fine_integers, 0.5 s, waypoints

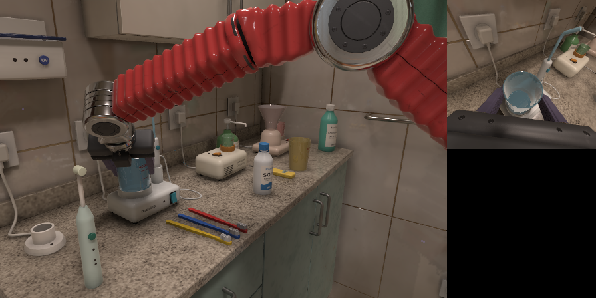R 522 620 113, 74 -1 -67, 0 -100 1, 76. Camera -219 492 374, 95 -13 -28, -14 -99 0
52186,61951,11257,28604,68,12751,7612

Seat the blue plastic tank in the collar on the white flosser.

52167,62076,10942,28642,62,12775,10012
